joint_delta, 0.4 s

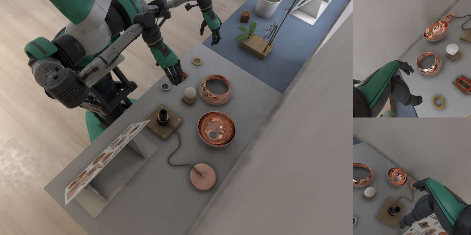R joints 125 14 -82 101 -98 97 -94, 424 75 363, 0 0 -100, 100 0 0, 96, tips 15 -12 123, 21 106 124, 4 106 125, -13 107 122, -28 104 102. L joints -6 56 51 121 76 -97 -4, 378 453 241, 0 0 -100, -99 17 0, 72, tips 15 -3 124, 24 -90 125, 6 -91 125, -10 -40 66, -22 -39 60. Torso joints 242. Base. Camera 776 -387 1100, -24 39 -89, 78 63 6

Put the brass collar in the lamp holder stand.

L415373506492489551290499t500500500i500500500m500501500r500499500l501500500
